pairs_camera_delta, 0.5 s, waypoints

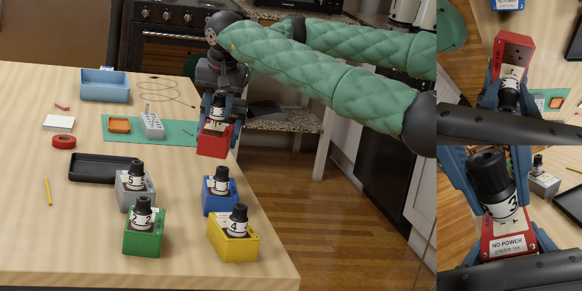R -5 -14 1673, -19 78 -59, -98 -17 9, 70. L -1 -82 1641, -8 78 62, -98 -18 10, 35. Camera 1442, 14 -93 -33

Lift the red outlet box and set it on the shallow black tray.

R: position x=+0 y=+0 z=+0 rotation rx=-0.1 ry=+0.0 rz=+0.1 grip=-10 | L: position x=-2 y=+4 z=+1 rotation rx=+1.1 ry=-0.2 rz=-0.3 grip=-9
